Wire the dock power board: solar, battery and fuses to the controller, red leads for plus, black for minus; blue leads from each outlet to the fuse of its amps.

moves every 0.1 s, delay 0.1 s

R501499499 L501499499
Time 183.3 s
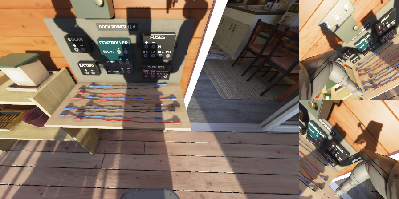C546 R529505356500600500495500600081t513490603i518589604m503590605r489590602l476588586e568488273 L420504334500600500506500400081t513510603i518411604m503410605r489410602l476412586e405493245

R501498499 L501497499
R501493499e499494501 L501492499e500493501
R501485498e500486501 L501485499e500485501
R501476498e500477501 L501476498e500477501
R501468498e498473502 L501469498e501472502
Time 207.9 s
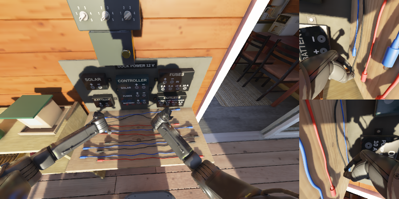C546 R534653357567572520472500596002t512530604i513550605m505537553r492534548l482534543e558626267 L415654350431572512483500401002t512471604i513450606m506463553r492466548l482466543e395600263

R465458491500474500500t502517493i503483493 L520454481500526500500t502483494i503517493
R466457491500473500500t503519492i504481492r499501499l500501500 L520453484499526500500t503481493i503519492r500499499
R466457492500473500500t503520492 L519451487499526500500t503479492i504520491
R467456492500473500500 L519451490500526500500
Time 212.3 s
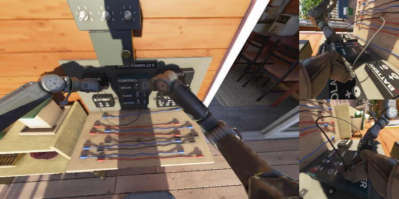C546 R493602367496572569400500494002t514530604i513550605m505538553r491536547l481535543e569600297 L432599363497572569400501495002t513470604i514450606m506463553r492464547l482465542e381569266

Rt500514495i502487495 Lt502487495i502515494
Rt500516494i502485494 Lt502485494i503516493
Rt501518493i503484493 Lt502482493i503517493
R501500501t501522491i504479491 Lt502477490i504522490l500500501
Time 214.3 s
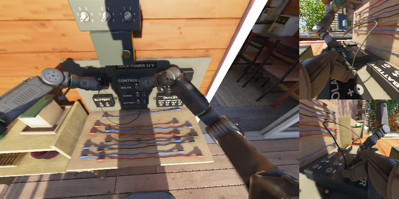C545 R494601371483572567403500475000t518532604i514551605m505538553r491536547l481535543e570596301 L432598367509572569401500513000t519468603i513450605m506463553r492464547l481465543e385572273

R501501496t500499500 L502501495t500501500i499499500
R500500495t500498500i500501500 L502500495t499502500i499499499
Rt500498500i500501500 Lt499502500i500499499
R501498495t499493500i500504500m500500501r500499501l500499501 L501497495500500500500t499506500i500495499m500500501r500501501l500500501
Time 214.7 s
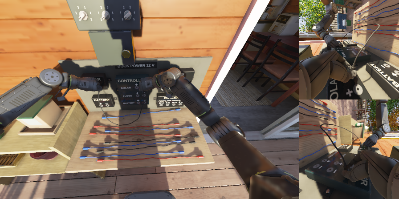C546 R494602368483572567403500475004t518530604i514554606m505538553r491536547l481535543e571597298 L432599364509572569401500513003t519470604i513447606m506463553r492464547l481465543e384571268

Rt497493500i499504499m500499505r500500503l500500502 L501498497t497506501m500502503r500502503l500500502
Rt496494501i499502500m500498506r500498505l500499503 Lt496505501m500501506r500501505l500501503
Rm500499506r500499503l501498505 Lt496503501i500499501m500500507l501502505
Rt498499500m500500505r500498503 Lt497502500m500500505r500500502
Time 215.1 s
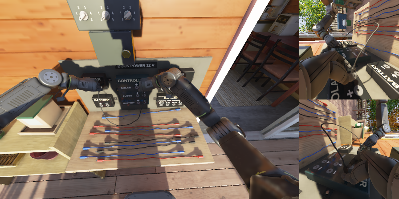C546 R494601368483572567403500475011t515523604i513557605m505536557r491535550l481535545e572597298 L432598364509572569401500513010t517476604i513443605m506464556r492466550l481465545e384571268

Rm500501503r500499503l500500502 Lt497501500i503501500m499503501r500501503l500500501
Rt499500500m500500502l500500501 Lt498501500m499500505
Rm500500501r500500502l500500501 Li503500500m499498507r500500502
Li503500500m500498507
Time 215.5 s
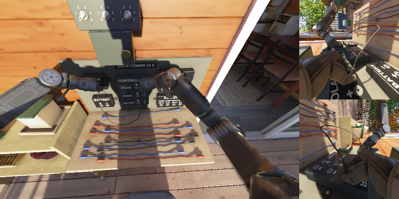C546 R494601368483572567403500475012t514522604i513557606m505536561r492533554l482533548e572597298 L432598364509572569401500513011t513478605i515444605m505466561r492467554l481466548e384571268

Rr500500501 Li502500500m500497507
Rl501500501 Lm500497507
Lm499496507
Lm499496507
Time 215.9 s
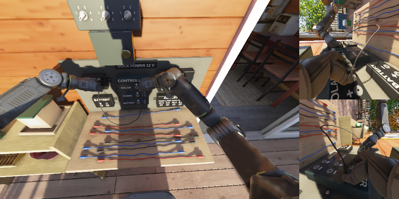C546 R494601368483572567403500475012t513522605i513557606m505536562r492533555l482533550e572597298 L432598364509572569401500513013t513478605i518444605m505461572r492466554l481466548e384571268

Lm500495507
Lm500495507
Lm501495506
Lm500496505
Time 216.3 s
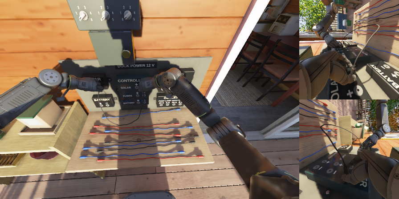C546 R494601368483572567403500475012t513522605i513557606m505536562r492533555l482533550e572597298 L432598364509572569401500513016t513478605i518444605m504456581r492466554l481466548e384571268

Lm500497504
Lm499498504
Lm500499504
Ri503500500m499496501 Lm500499503
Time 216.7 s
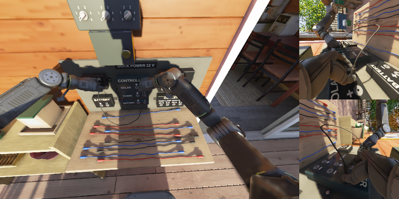C546 R494601368483572567403500475012t513522605i513557606m505536562r492533555l482533550e572597298 L432598364509572569401500513018t513478605i518444605m504452588r492466554l481466548e384571268

Rm499500505 Lm500499503
Ri503500500m499502507 Lm500499503
Ri502500500m500503507 Lm500499503
Rm500503507 Lm500499503
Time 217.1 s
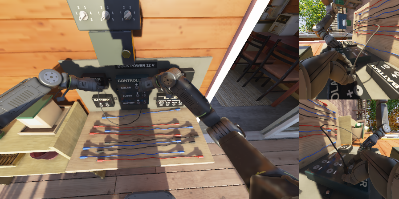C546 R494601368483572567403500475012t513522605i516557606m504536568r492533555l482533550e572597298 L432598364509572569401500513019t513478605i518444605m504451591r492466554l481466548e384571268

Rm500504507 Lm500498503
Rm500504507 Lm500498503
Rm500505507 Lm500498503
Rm500505507 Lm500498503
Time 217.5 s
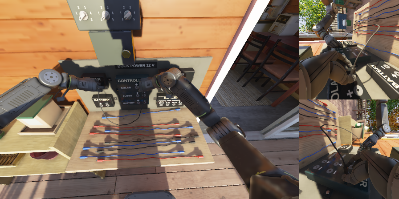C546 R494601368483572567403500475014t513522605i517557606m505540577r492533555l482533550e572597298 L432598364509572569401500513020t513478605i518444605m504448595r492466554l481466548e384571268

Rm500506506 Lm500498503
Rm500505506 Lm500498503
Rm500503505 Lm499498503
Rm500502504 Lm499498503
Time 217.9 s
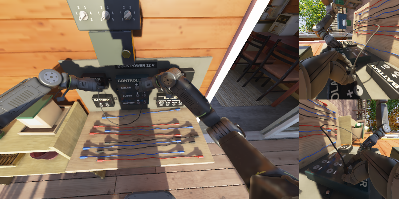C546 R494601368483572567403500475018t513522605i517557606m504547586r492533555l482533550e572597298 L432598364509572569401500513021t513478605i518444605m504445600r492466554l481466548e384571268

Rm500501504 Lm500498503
Rm499501504 Lm500497503
R501500499501500501500m499501504 L501499499501500500500m500497503
R501501497506502501500m500502504 L501501497505498500500m500497502
R501502495511504502500m500502504 L502502495510497500500
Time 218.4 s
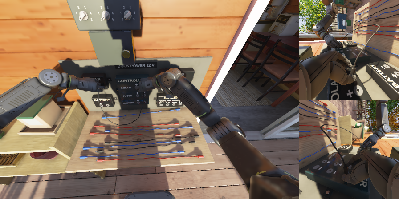C546 R494601368483572567403500475018t513522605i517557606m504549591r492533555l482533550e572597298 L432598364509572569401500513023t513478605i518444605m503442604r492466554l481466548e384571268

R500503493516506503500m500502503 L502504492516495499500
R500504491520507503500m500502503 L502504491520494499500
R500505490522507504500m500502503 L502505490523493499500
R500506490523508504500m500502503 L503505490524493499500
